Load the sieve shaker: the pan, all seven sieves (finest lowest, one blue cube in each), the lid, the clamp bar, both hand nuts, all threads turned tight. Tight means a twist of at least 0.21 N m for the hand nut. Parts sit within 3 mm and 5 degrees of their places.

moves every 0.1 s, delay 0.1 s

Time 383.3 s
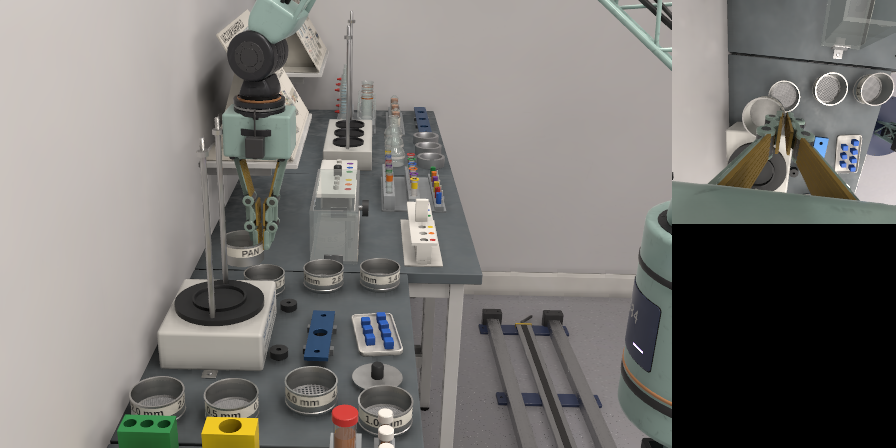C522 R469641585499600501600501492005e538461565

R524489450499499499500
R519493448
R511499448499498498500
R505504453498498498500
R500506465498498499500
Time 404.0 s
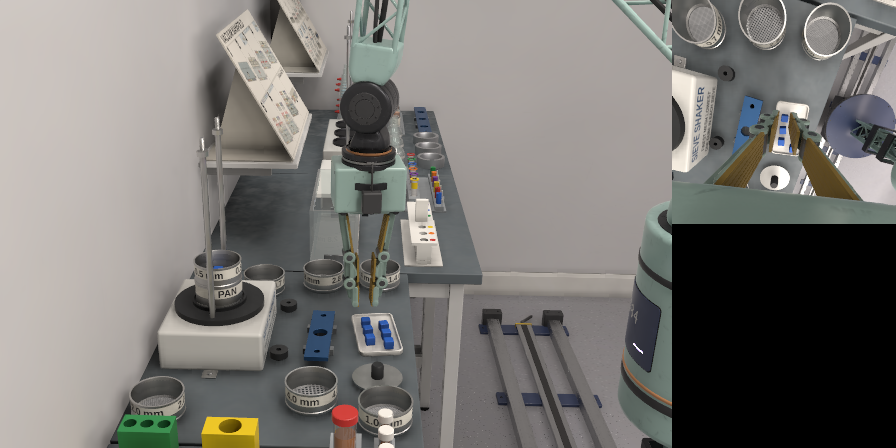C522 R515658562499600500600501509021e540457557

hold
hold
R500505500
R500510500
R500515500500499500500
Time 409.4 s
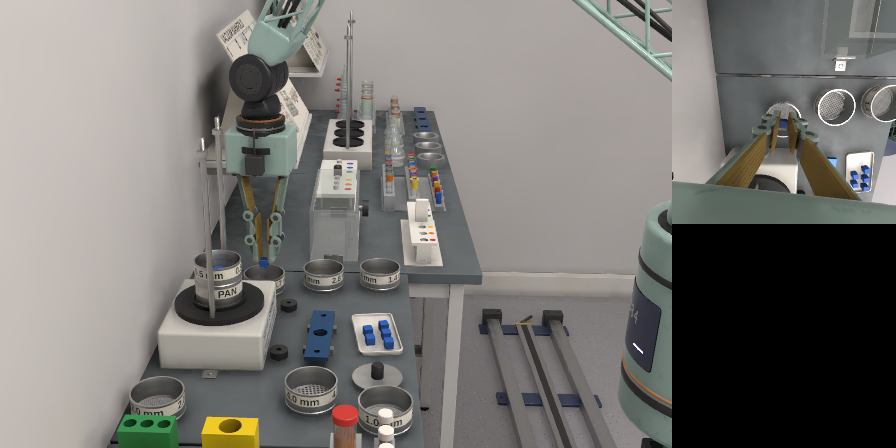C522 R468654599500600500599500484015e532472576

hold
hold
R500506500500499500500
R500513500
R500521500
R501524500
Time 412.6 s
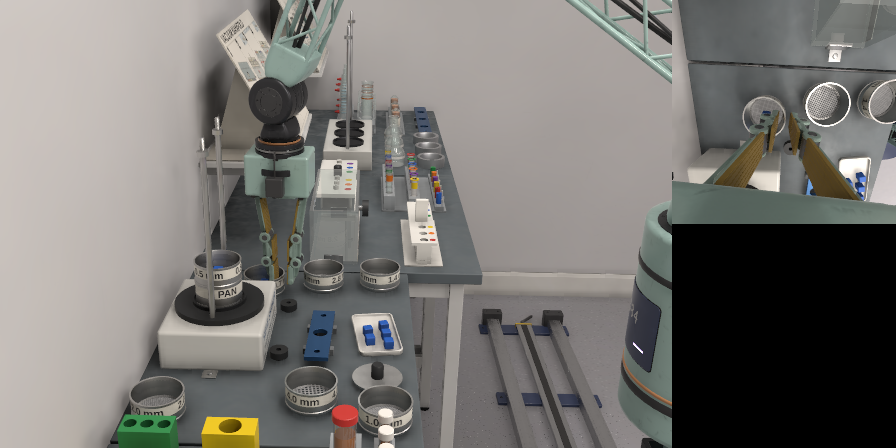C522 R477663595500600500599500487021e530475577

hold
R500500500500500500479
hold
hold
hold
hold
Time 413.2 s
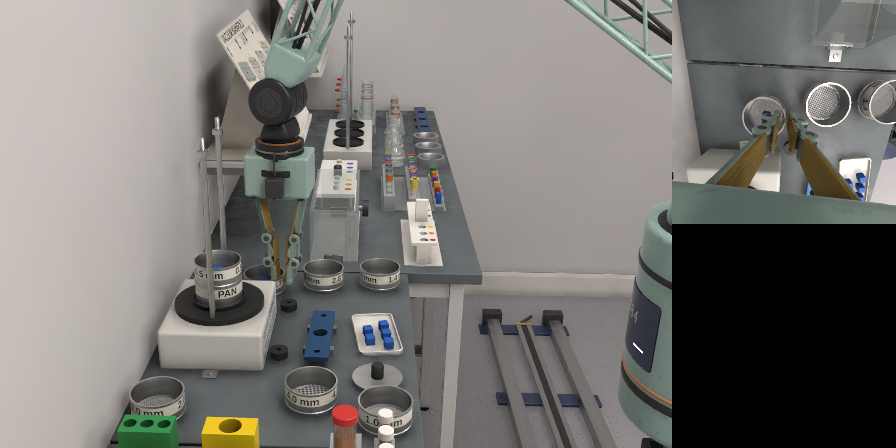C522 R477663595500600500599500487008e530475577

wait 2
R500499500
R500498500
R500493500
R500486499
R501473496
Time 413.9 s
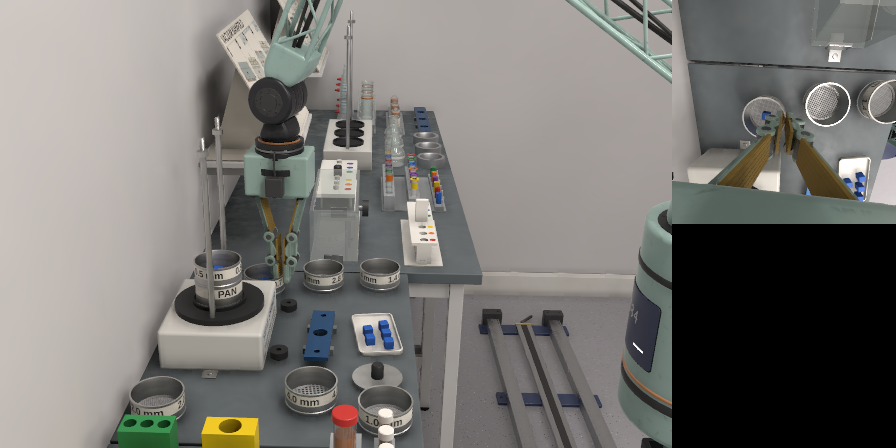C522 R477662595500600500599500487005e530474577

R501463490
R503457480500499500500
R505459470500498499500
R507462463500498499500
R507464460499498499500
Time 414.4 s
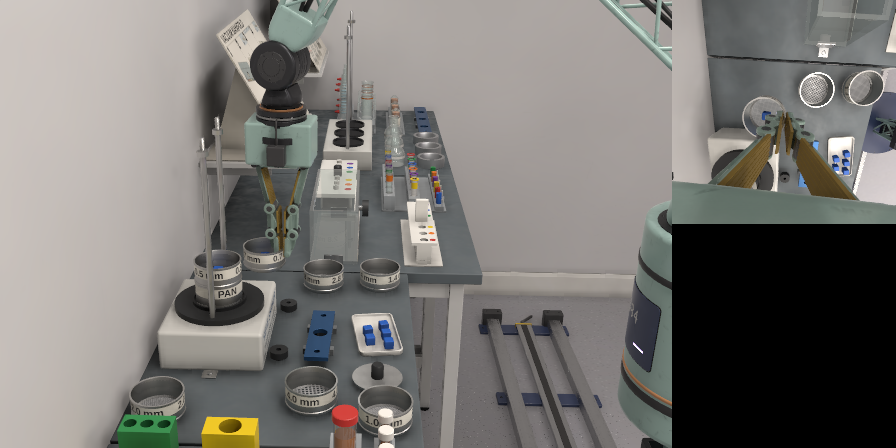C522 R478644587499600500599501488005e540460568

R507465459499498499500
R506465460499498499500
R506466459499497498500
R505470458499497499500
R501481457498498499500
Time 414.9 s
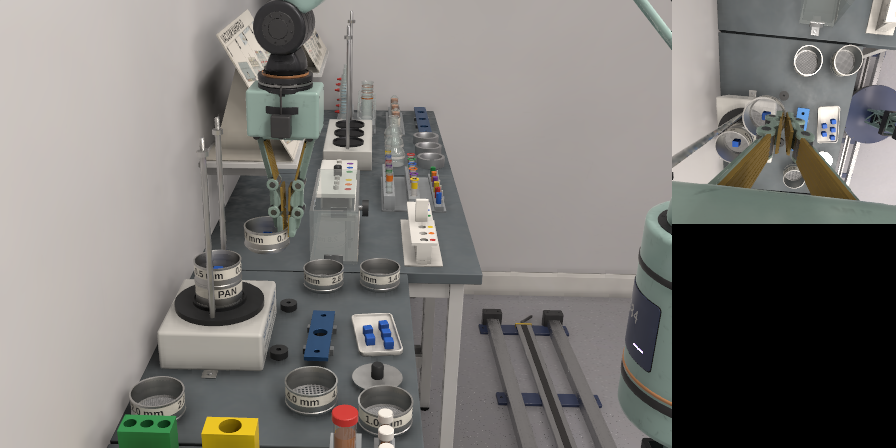C522 R481626567499600501600501492005e551446553

R498491459498498499500
R496500469498498499500
R497503480
R497503491
hold
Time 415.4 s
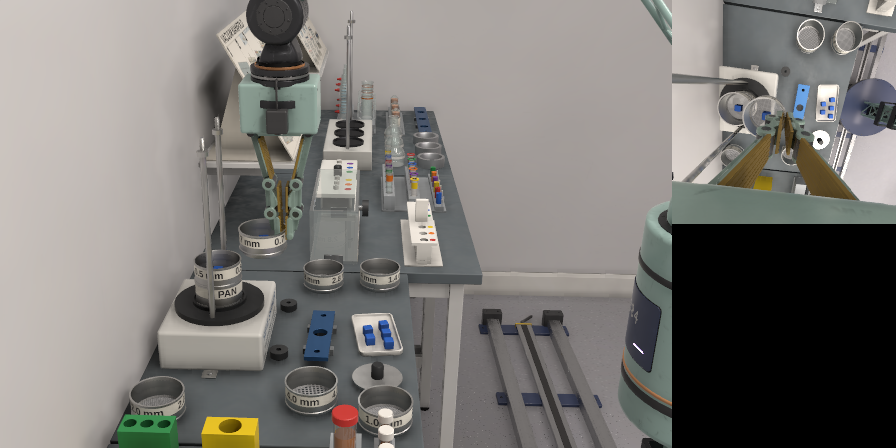C522 R481621549500600501600500495005e553443542

hold
hold
R494500500
R486500501
R475502501
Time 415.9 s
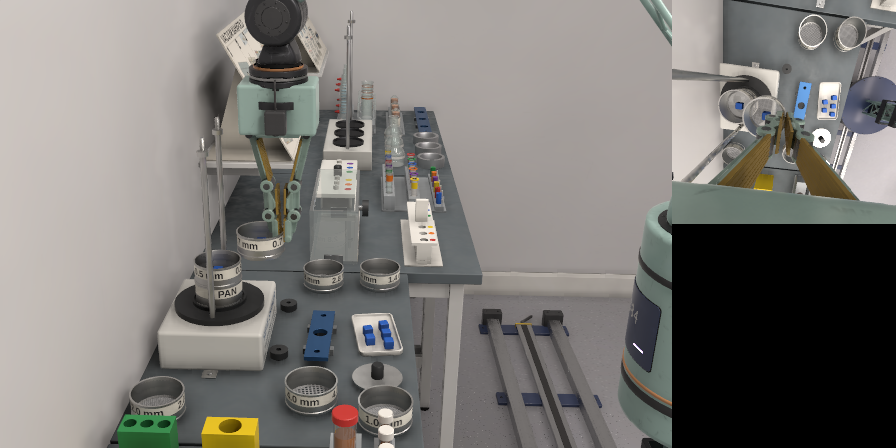C522 R480621548500600500600500495005e552444542

R467503501
R465503501
R469503501
R479506501
R490509501
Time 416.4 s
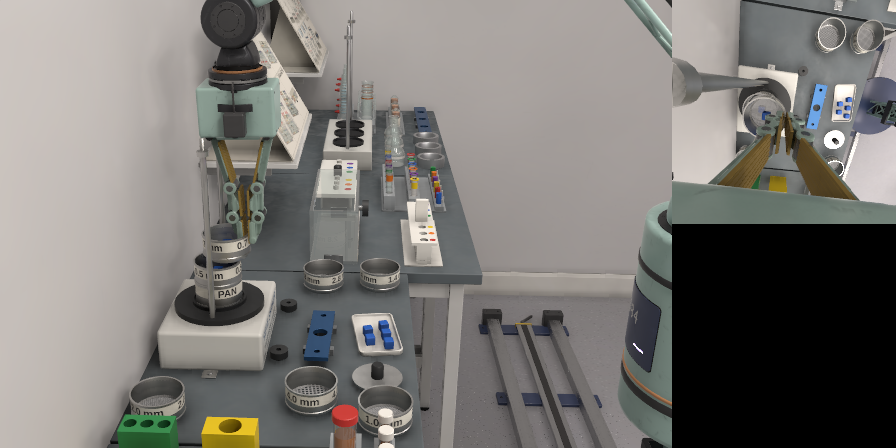C522 R464622549502600500600498495005e543452543

R497510500
R500508500
R500505500
hold
R500501500
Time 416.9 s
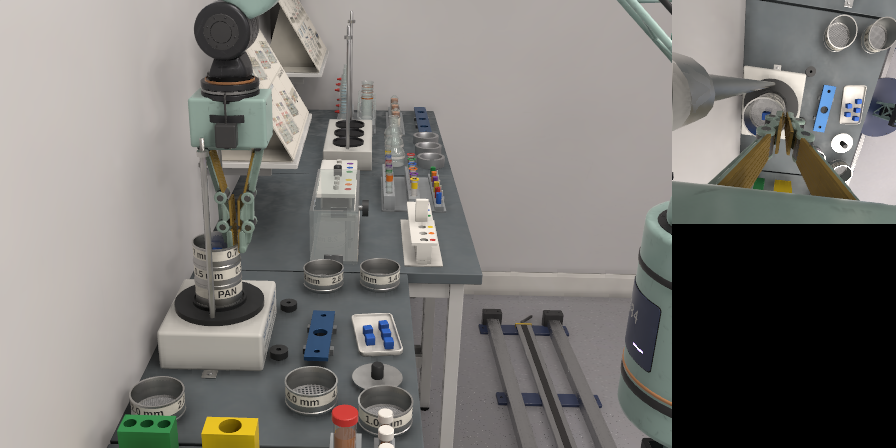C522 R462626549500600500600500495005e541454543

hold
R500501500500499500515
hold
hold
hold
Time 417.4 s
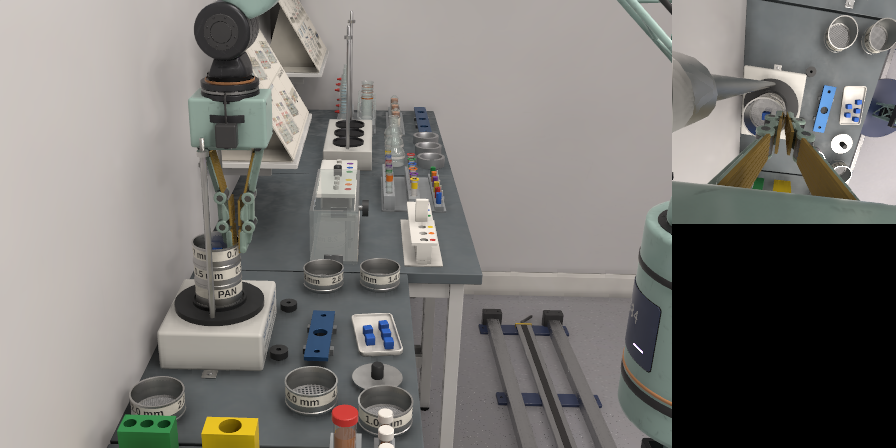C522 R462626549500600500600500496012e541454543

hold
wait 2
R500499500
R500498500
R500493500
R501488500
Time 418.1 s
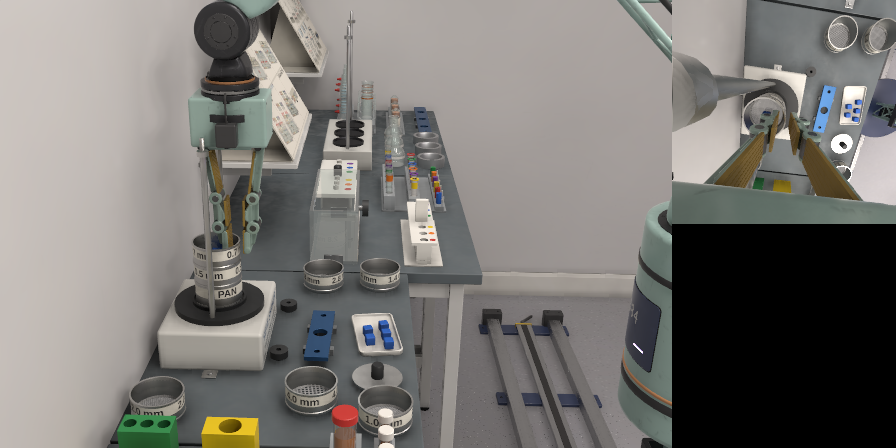C522 R462626549500600500600500496021e541454543

R505483500
R510483499
R522488499
R533496498
R543505497
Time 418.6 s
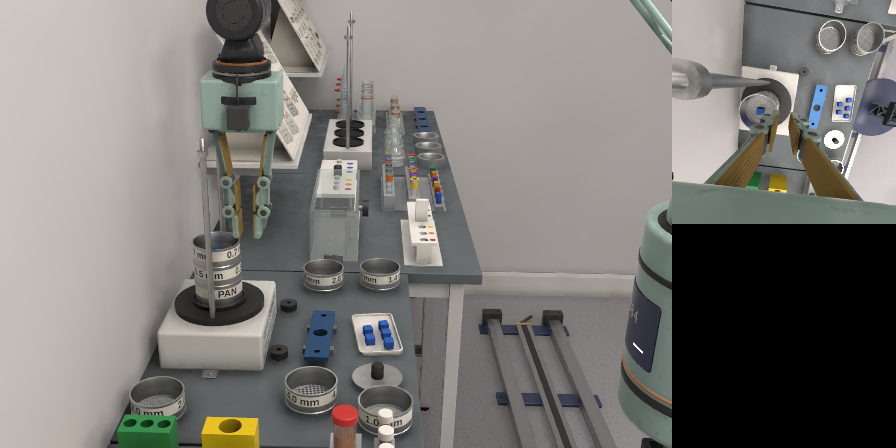C522 R468619549500600500600500496021e547448542

R547514496500498500500
R546523495500497499500
R544529495500496498500
R541532494500496498500
R541533493500495499500
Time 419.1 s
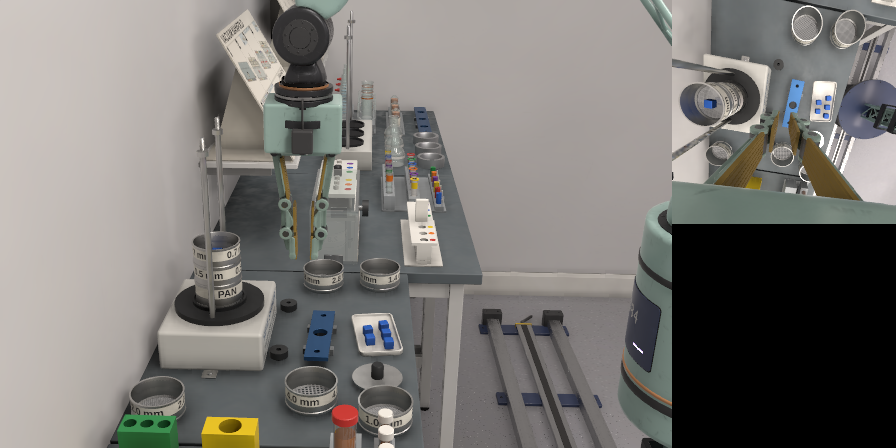C522 R491629546499600500600501500021e553443542

R540533492500495499500
R540534492500496498500
R540534492500496499500
R540533493500495499500
R537530494500496499500
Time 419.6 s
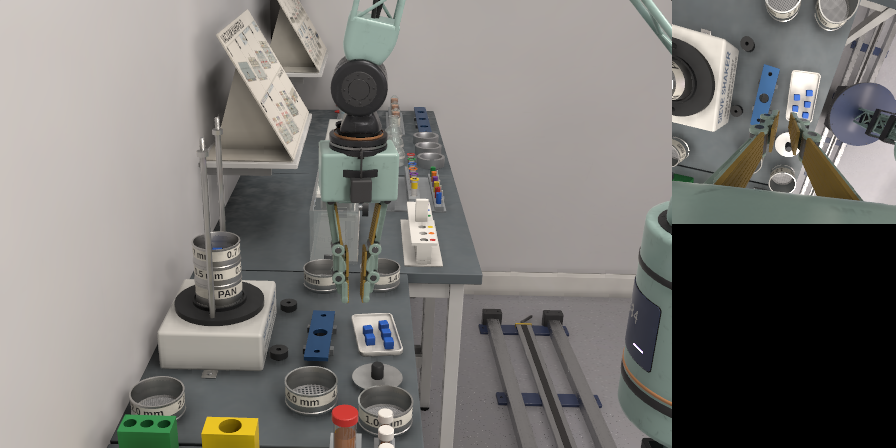C522 R512647542499600500600501508021e547448540

R532526495500497499500
R524519496500497499500
R514512497
R507505499
R502502499
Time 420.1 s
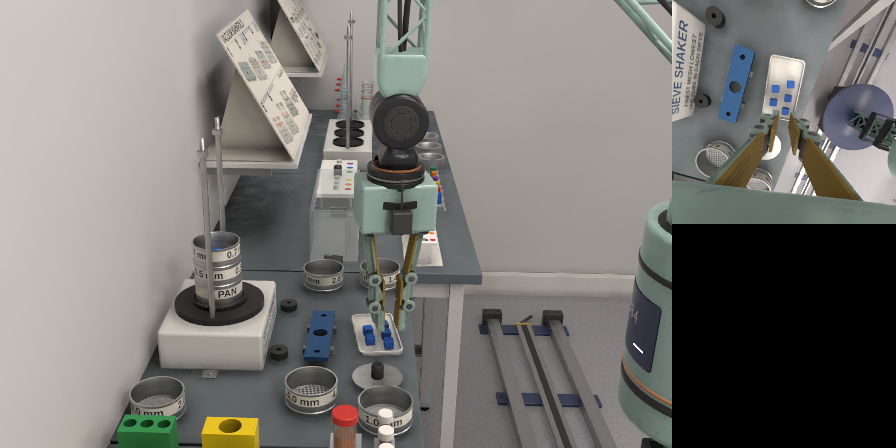C522 R525658540499600500599501514021e539455539

R500500500500500499500
hold
R499501500
R500504500
R500509500
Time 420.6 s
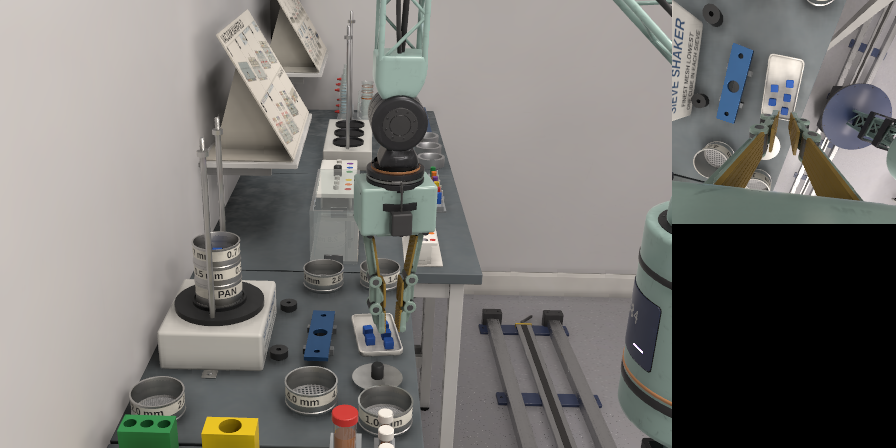C522 R525658540500600500599500514021e538456539

R500514500500499500500
R500517500
R501515500
R501511500
R500506500
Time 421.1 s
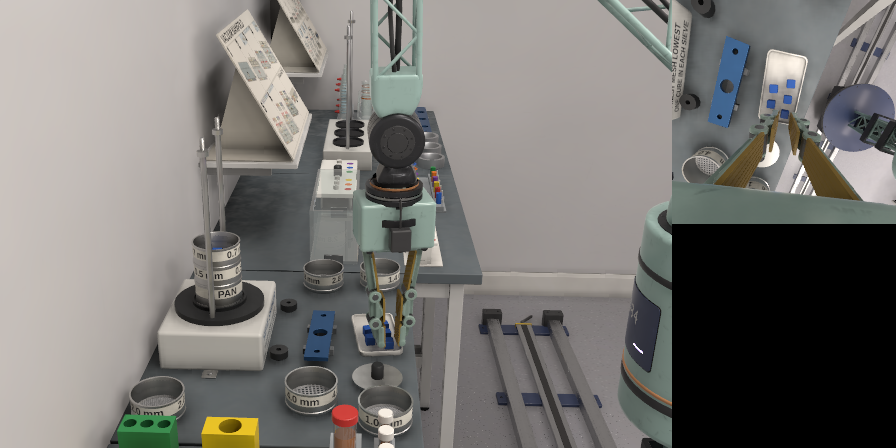C522 R525665540500600500599500514021e533462540

hold
hold
hold
R500500500500500500490
hold
hold
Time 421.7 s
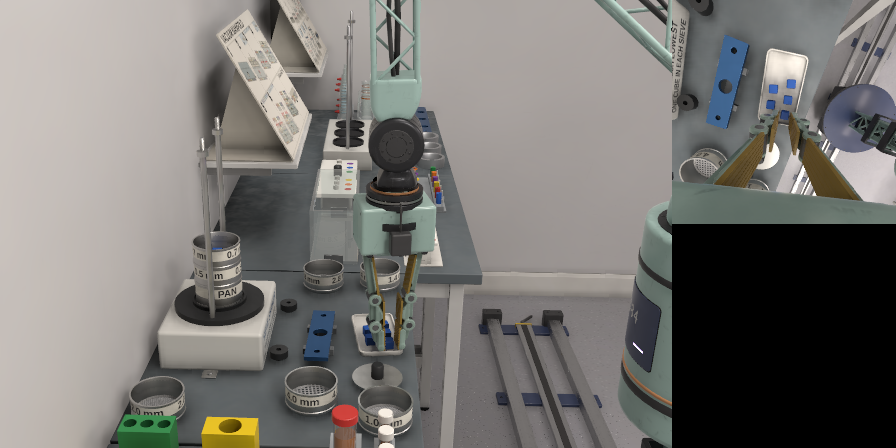C522 R525666540500600500599500515021e531464540

hold
hold
R500499500500500500494
R500498500
R500494500
R500489499
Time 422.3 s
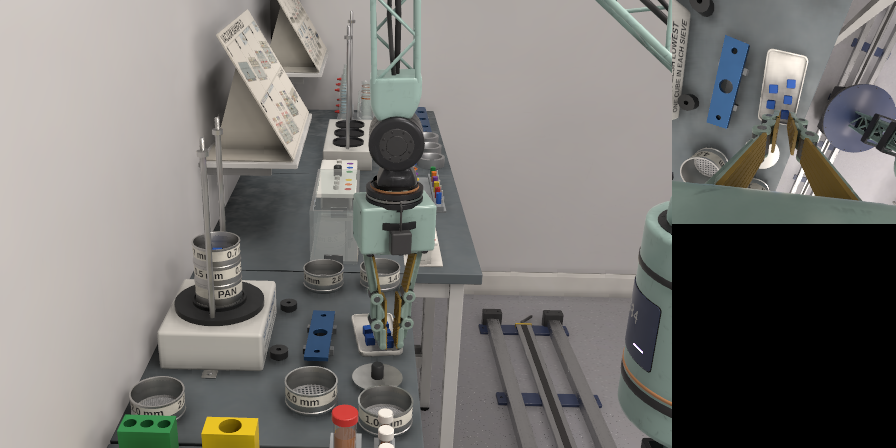C522 R525666540500600500599500515015e532463540

R500481496
R499476490
R498477478
R496482465
R495487456500501500500
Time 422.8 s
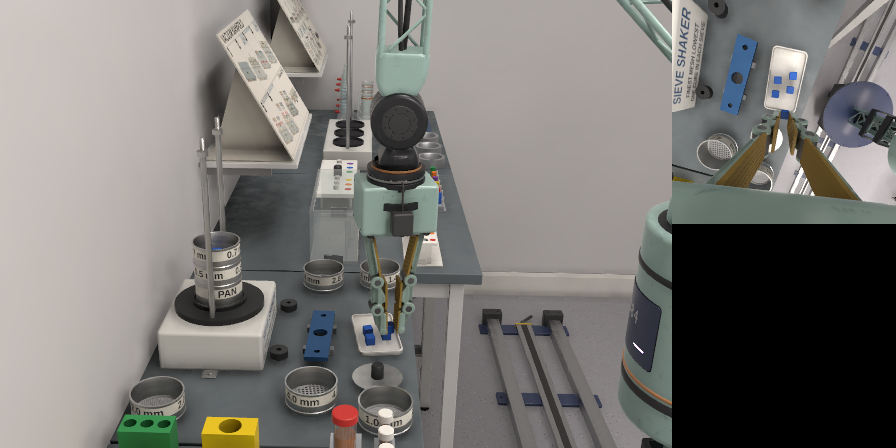C522 R525655534500600500599500514015e540455535

R495489452
R496492450
R496495449
R496499448499501499500
R496502449
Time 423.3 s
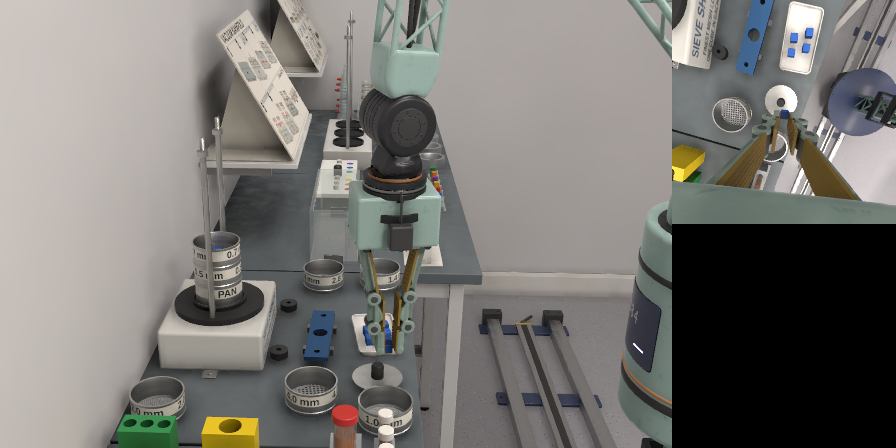C522 R522651509500600501599500513015e546451514

R497506453
R498507459
R498506470
R499504482
R500503493
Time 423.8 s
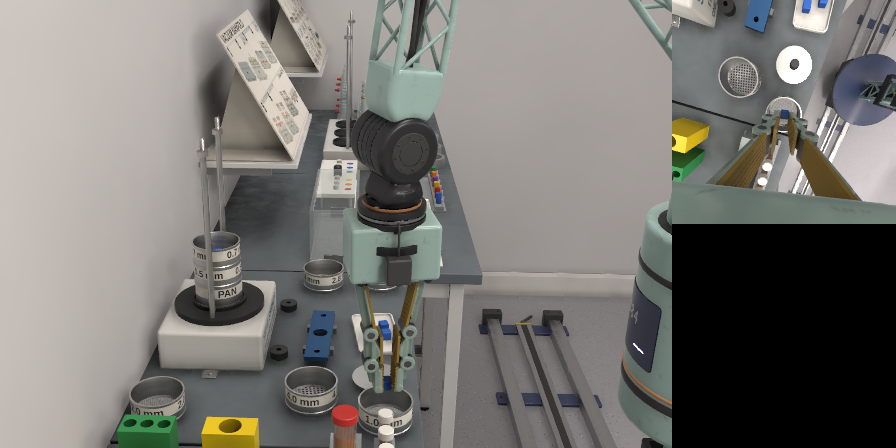C522 R520653488500600502599499513015e547454497

hold
hold
R500500500
hold
R500502500500499500500
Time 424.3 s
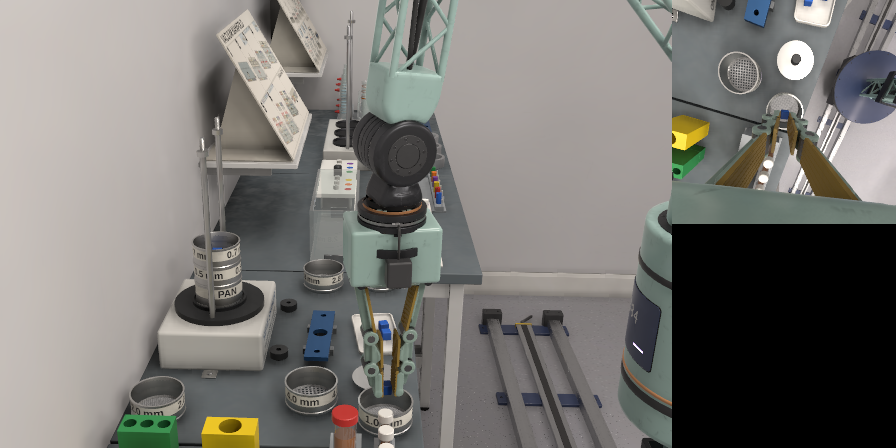C522 R520654487500600500599500513015e546454496

R501504500500497500500
R501508500500495500500
R501512500500495501500
R500518500
R500522500
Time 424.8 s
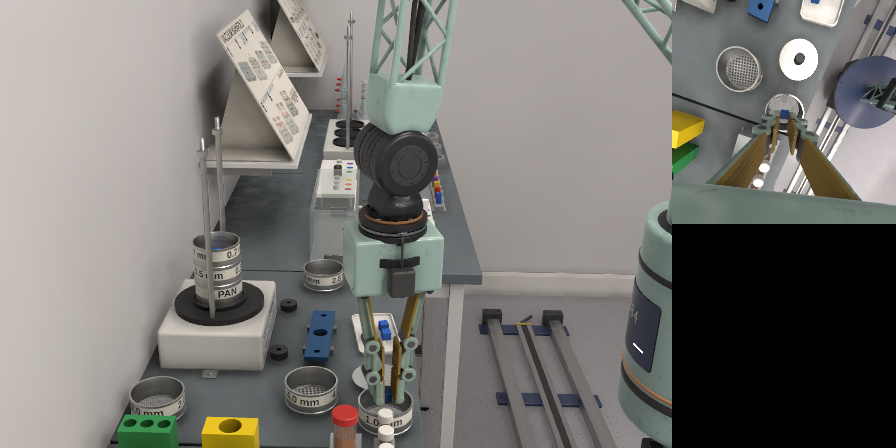C522 R521658487500600500598500519015e544457495

R500519500
R500512500
R500505500
hold
hold
